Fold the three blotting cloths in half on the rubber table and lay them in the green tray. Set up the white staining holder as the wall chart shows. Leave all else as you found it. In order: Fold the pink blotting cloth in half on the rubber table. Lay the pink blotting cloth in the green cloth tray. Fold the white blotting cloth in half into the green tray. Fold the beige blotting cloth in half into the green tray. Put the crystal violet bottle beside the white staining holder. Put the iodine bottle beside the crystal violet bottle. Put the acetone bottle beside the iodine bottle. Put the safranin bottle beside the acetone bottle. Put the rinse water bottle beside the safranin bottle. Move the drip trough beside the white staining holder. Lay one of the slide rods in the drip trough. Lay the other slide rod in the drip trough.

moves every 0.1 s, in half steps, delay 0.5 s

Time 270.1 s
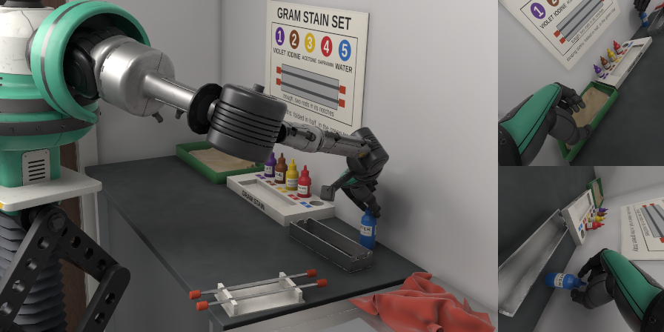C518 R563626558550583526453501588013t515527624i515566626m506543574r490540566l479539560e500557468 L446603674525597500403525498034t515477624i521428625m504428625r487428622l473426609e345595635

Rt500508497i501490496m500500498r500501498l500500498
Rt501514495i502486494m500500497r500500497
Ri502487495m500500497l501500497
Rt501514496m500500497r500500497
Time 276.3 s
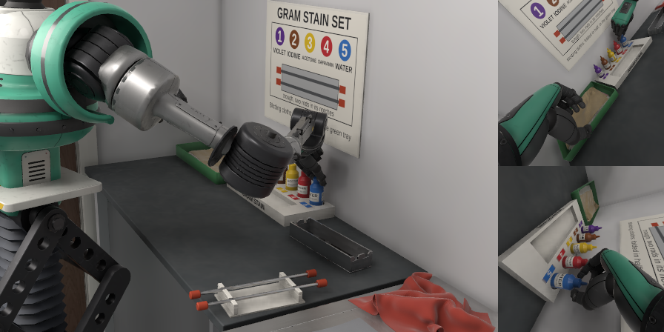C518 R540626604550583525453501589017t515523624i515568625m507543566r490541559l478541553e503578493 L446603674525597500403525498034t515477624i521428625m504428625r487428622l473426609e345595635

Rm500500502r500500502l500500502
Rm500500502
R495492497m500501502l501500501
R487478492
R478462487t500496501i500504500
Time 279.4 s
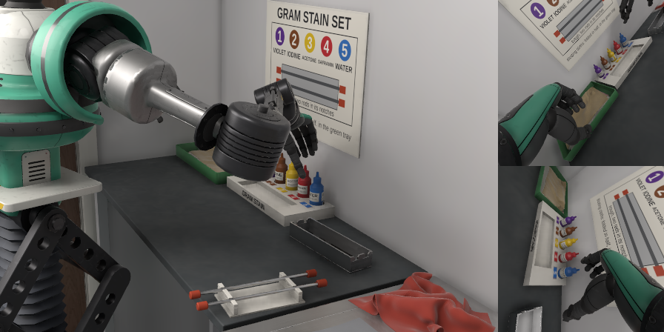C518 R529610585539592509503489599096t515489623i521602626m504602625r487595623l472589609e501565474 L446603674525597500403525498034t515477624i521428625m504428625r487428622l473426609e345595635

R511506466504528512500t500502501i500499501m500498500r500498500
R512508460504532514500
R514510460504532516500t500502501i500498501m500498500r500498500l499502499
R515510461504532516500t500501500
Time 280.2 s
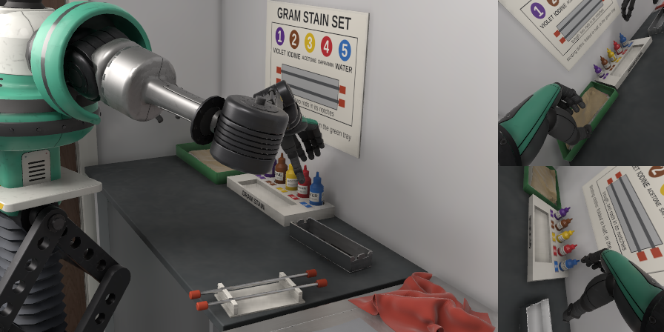C518 R531611580534594505520488597096t515490624i521603625m504605626r488605622l473600605e500561470 L446603674525597500403525498034t515477624i521428625m504428625r487428622l473426609e345595635

R514510460504532516500t500505501i500496501m500498500r500497500l500499501
R514510460504534516500t500502500i500497500m500497500r500497500l500503499
R515512461502532514500t500503500i500499500m500499500r500497500l500498501
R514518472502524512500t500497499i500502499r500500499l500501500
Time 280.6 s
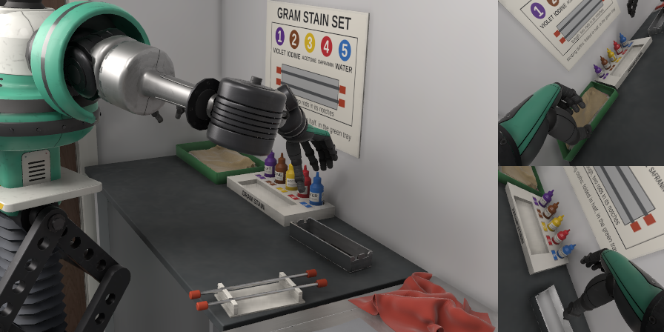C518 R534613571524597501544488589093t515493625i521601625m504602625r488602622l472601604e499553466 L446603674525597500403525498034t515477624i521428625m504428625r487428622l473426609e345595635

R513526480501518508500t500500499i500499500r500497500l500498501
R512528482501514506500t500504501m500498500l500497501
R512528482501514506500t500503500i500497500m500497500r500496500l500501500
R512528482503514506500t500502500i500496500m500495500l500501500
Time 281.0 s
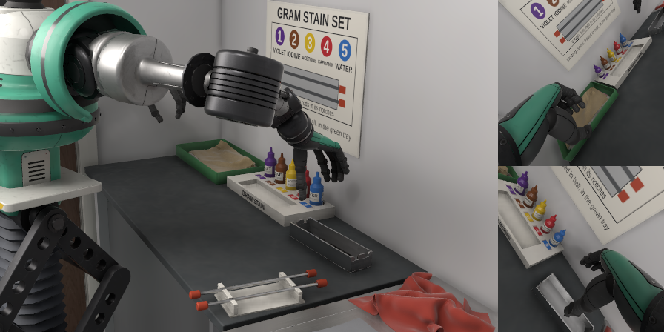C518 R536615563514599500565490576087t515497625i521598626m504600625r488599622l472600604e499543464 L446603674525597500403525498034t515477624i521428625m504428625r487428622l473426609e345595635

R510528484503514508500t500502500i500496500m500495500r500497500l500497502
R510528484501514506500t500500499i500499500m500501500
R510524486501514506500t500505500i500498500m500499500
R507514491t500501500i500499500m500498500
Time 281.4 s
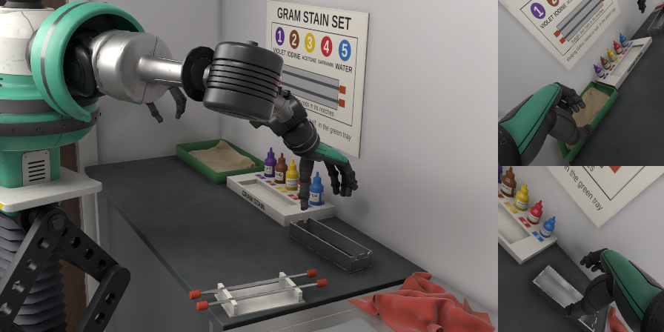C518 R539620557507600500576494564085t515498625i521597626m504599625r488596622l472597606e498543464 L446603674525597500403525498034t515477624i521428625m504428625r487428622l473426609e345595635

Rt500505501i500497500l500499500
Rt500499500i500499500m500498500
hold
R500502498i500501500
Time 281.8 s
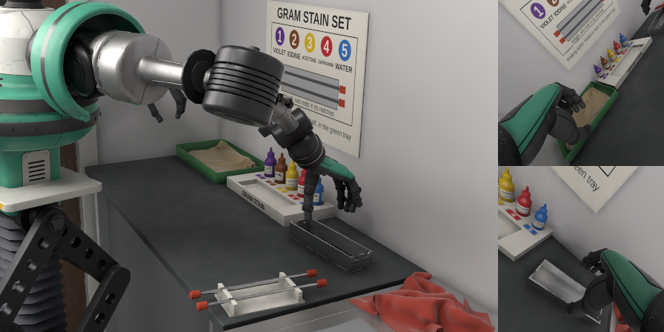C518 R541627554503600501583497556079t515500624i521594626m504596625r488593622l472595607e498545464 L446603674525597500403525498034t515477624i521428625m504428625r487428622l473426609e345595635

R499512496
R501522492
R503526492
R503526492t500501500r500499500l500499501
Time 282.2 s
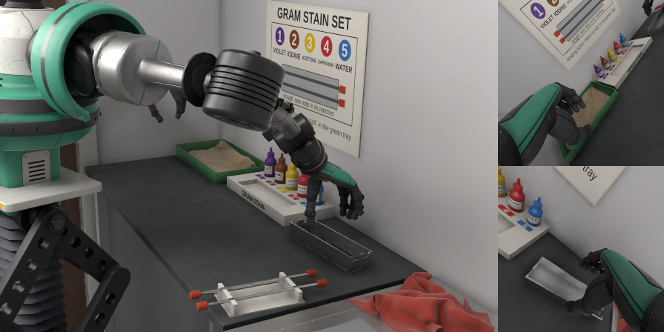C518 R542628553502600501584498554074t515503625i521591626m504593625r488593622l472594607e498545464 L446603674525597500403525498034t515477624i521428625m504428625r487428622l473426609e345595635

R501526494t500506500i500498500m500499500
R500526498t500502500m500498500r500498500
R500526502t500504500
R500522500t500498500
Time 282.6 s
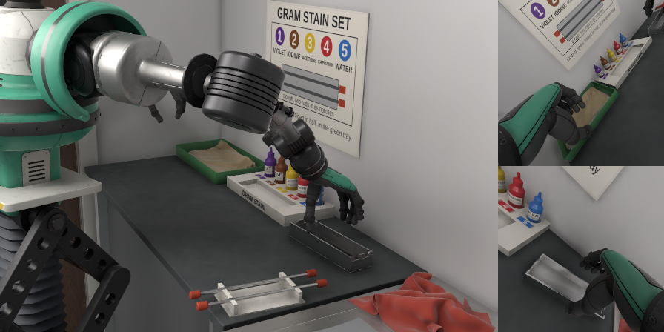C518 R542631552502600501584498554076t515501624i521592626m504593625r488593622l472594607e498546464 L446603674525597500403525498034t515477624i521428625m504428625r487428622l473426609e345595635

R500514500
Rt500498500
hold
hold
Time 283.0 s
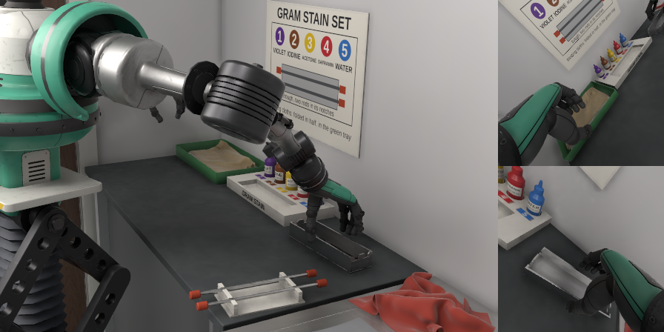C518 R542637551502600501584498554071t515505625i521590626m504591625r488591622l472593608e498551464 L446603674525597500403525498034t515477624i521428625m504428625r487428622l473426609e345595635

hold
Rm500499500r500499500l500499500
Rt500504500i500496500m500495500r500495500l500495501
hold
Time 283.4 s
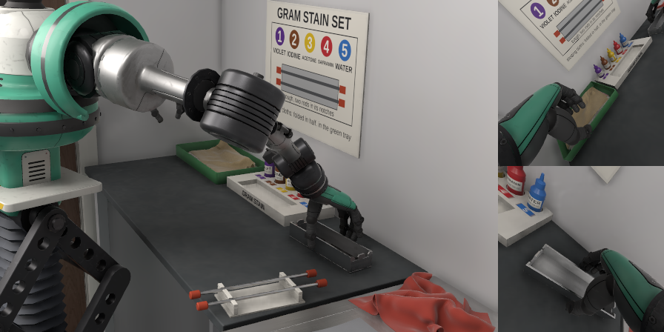C518 R542639551502600501584498554072t515504625i521590626m504591625r488591622l472593608e498552464 L446603674525597500403525498034t515477624i521428625m504428625r487428622l473426609e345595635

Rt500504500i500496500m500495500r500495500l500492501
Rt500504500i500496500m500495500r500495500
Rt500504500i500496500m500495500r500495500l500495500
Rt500504500i500496500m500495500r500495500l500495500
Rt500504500i500495500m500495500r500495500l500496500
Rt500504500i500495500m500495500r500495500l500495500
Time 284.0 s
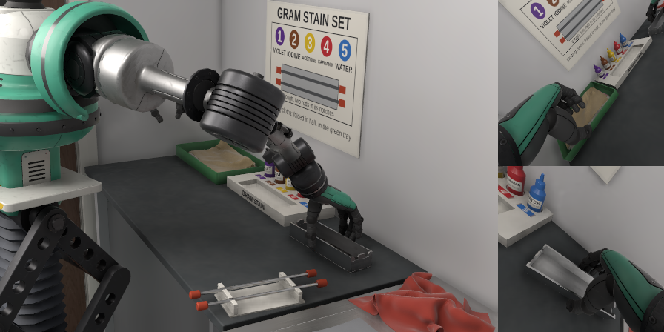C518 R542639551502600501584498554064t515507625i521586626m504586625r488586622l472587609e498552464 L446603674525597500403525498034t515477624i521428625m504428625r487428622l473426609e345595635

Rt500504500i500495500m500501500r500501500l500495500
Rt500501500i500499500m500499500r500499500l500498500
Rt500509499i500496499m500497499
Rt501517498i500492499m500494499
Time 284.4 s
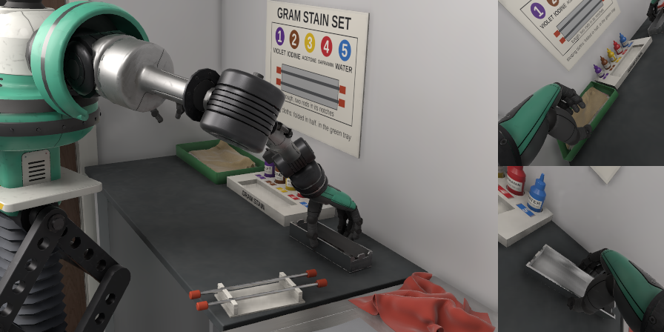C518 R542639551502600501584498554054t515512625i521581626m504580626r488580622l472579609e498552464 L446603674525597500403525498034t515477624i521428625m504428625r487428622l473426609e345595635

Rt501521497i500489499m500494499r500497500
Ri500490499
Rt501521496i500488498m500492498l501498500
Rr500497499
hold
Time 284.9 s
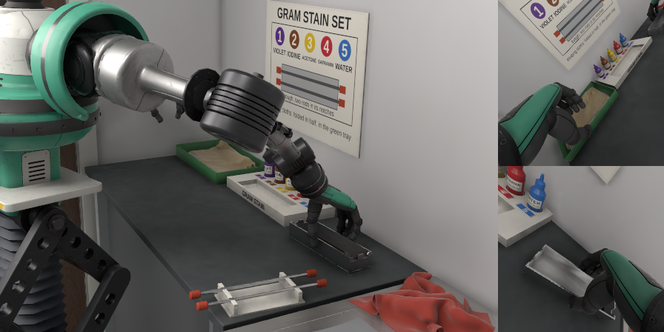C518 R542639551502600501584498554050t515514624i521578625m504578625r488579622l472575609e498552464 L446603674525597500403525498034t515477624i521428625m504428625r487428622l473426609e345595635

Rm500493499
hold
R500494500
R500486500
R500478500
R498472500
R500470500
R500470500
R497474505
R492476511500502500500
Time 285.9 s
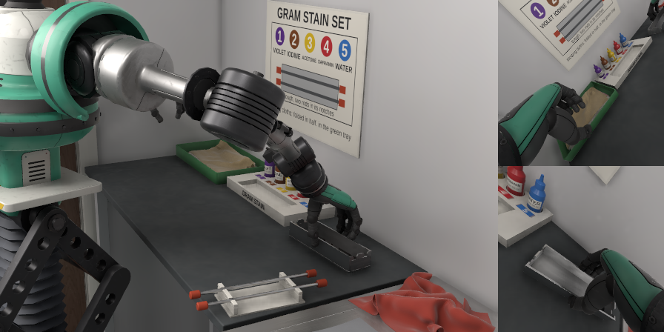C518 R542637551502600501584498554050t515513624i521578625m504578625r488578621l473574609e498550464 L446603674525597500403525498034t515477624i521428625m504428625r487428622l473426609e345595635

R490478518
R489480520500502500500
R483486537500502500500
R472494559500504500500
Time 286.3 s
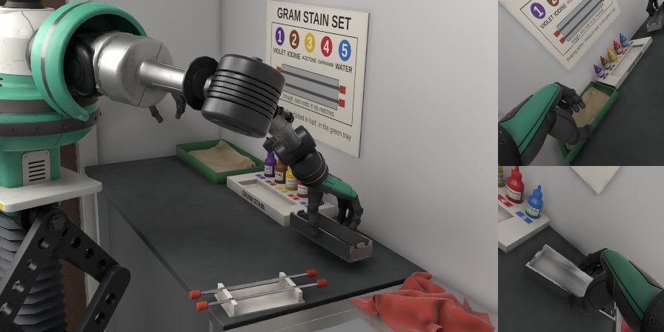C518 R542632551502600501584498554050t515513624i521578625m504578625r488578621l473574609e498546464 L446603674525597500403525498034t515477624i521428625m504428625r487428622l473426609e345595635

R465498576
R463500580500502500500e504602552
R463500580500502500500e503590562
R463498580
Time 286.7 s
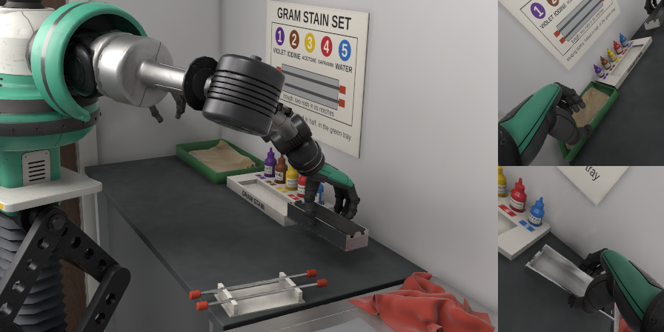C518 R540628555502600501585498553050t515513624i521578625m504578625r488578621l473574609e499550465 L446603674525597500403525498034t515477624i521428625m504428625r487428622l473426609e345595635

R461500578500502500500
R461498578
R463498578502502500500
R463498578502502500500
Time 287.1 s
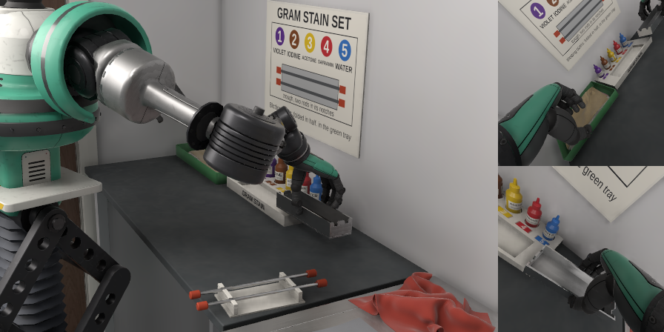C518 R534628568501600501586498551050t515513624i521578625m504578625r488578621l473574609e499567471 L446603673525597500403525498034t515477624i521428625m504428625r487428622l473426609e345595635

R463498578500504500500
R461498580
R461498580
R463500578500502500500
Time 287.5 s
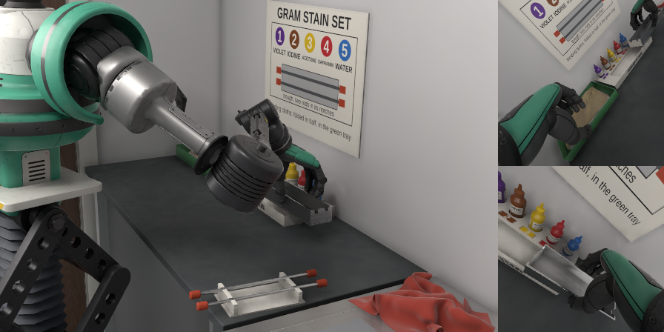C518 R525628587501600501587498550050t515513624i521578625m504578625r488578621l473574609e498585490 L446603674525597500403525498034t515477624i521428625m504428625r487428622l473426609e345595635

R472500561
R484502541
R494504525502500498500t499521497
R495506523
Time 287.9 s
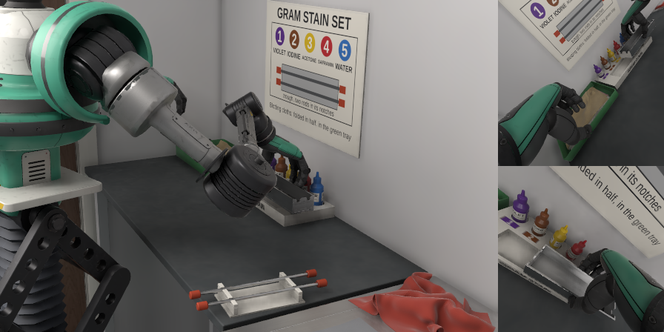C518 R518628601501600501588499548050t515513624i521578625m504578625r488578621l473574609e497591504 L446603674525597500403525498034t515477624i521428625m504428625r487428622l473426609e345595635

R495504523e499496520
R496504525
R494502517
R497500507
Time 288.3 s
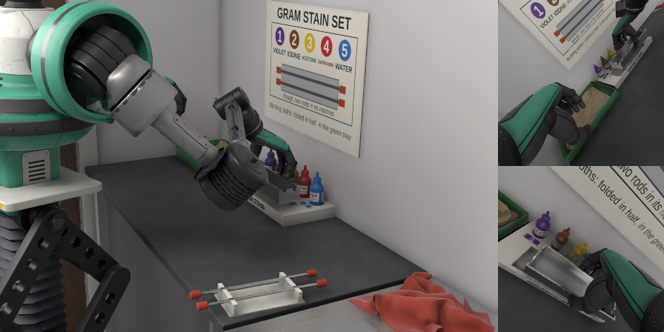C518 R512628614501600500588499547050t516513624i521578625m504578625r488578621l473574609e494594518 L446603674525597500403525498034t515477624i521428625m504428625r487428622l473426609e345595635

R500498500
hold
hold
R500500500
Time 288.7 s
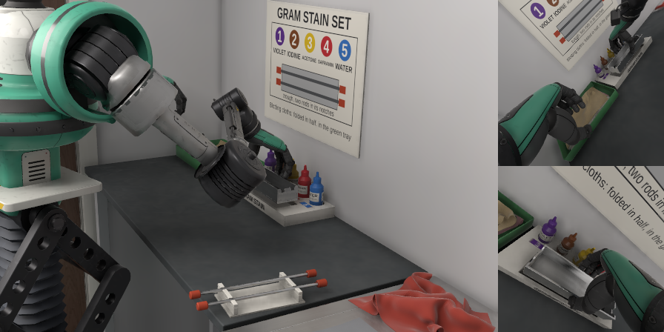C518 R511630620502600501588498547050t515513624i521578625m504578625r487578621l473574609e492594523 L446603674525597500403525498034t515477624i521428625m504428625r487428622l473426609e345595635

R500504500500500502500
R502506500t501522497
R502504500
R502504500
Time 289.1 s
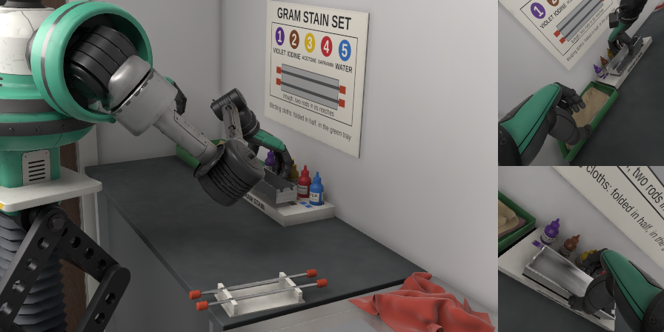C518 R511630620502600501588498547050t515513624i521578625m504578625r487578621l473574609e492594523 L446603674525597500403525498034t515477624i521428625m504428625r487428622l473426609e345595635

R500504500
R500506500
R498506500
R500506500
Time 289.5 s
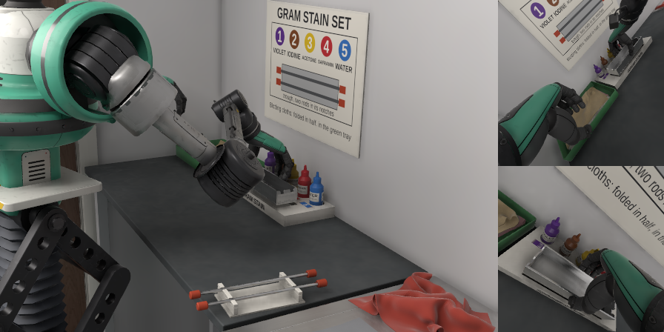C518 R512631620501600501588499547050t515513624i521578625m504578625r487578621l473574609e492594523 L446603674525597500403525498034t515477624i521428625m504428625r487428622l473426609e345595635

R500504500
R500504500
R498504500
R500504498
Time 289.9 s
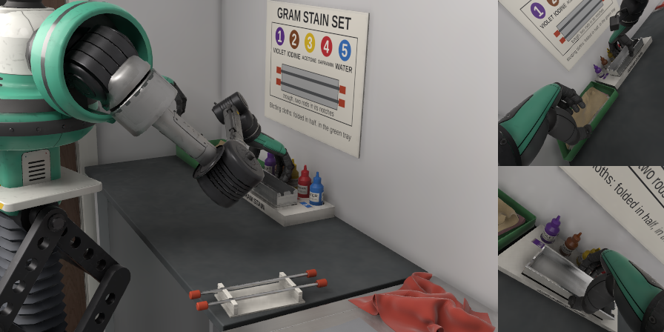C518 R512633620501600501588498547050t515513625i521578625m504578625r487578621l473574609e492594523 L446603674525597500403525498034t515477624i521428625m504428625r487428622l473426609e345595635

hold
hold
hold
R498500500
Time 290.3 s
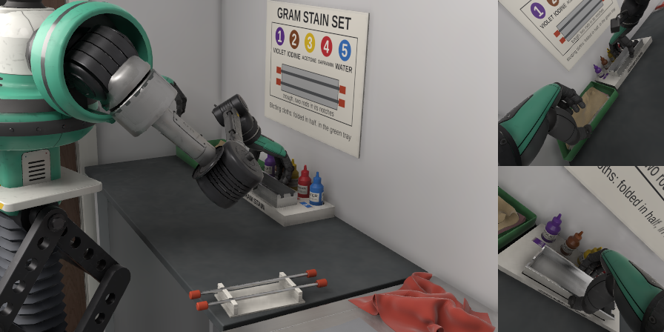C518 R512634620501600501588498547050t515513625i521578625m504578625r487578621l473574609e492595523 L446603674525597500403525498034t515477624i521428625m504428625r487428622l473426609e345595635

R498502500
R500504500
R500504500
R500504500
R500504500
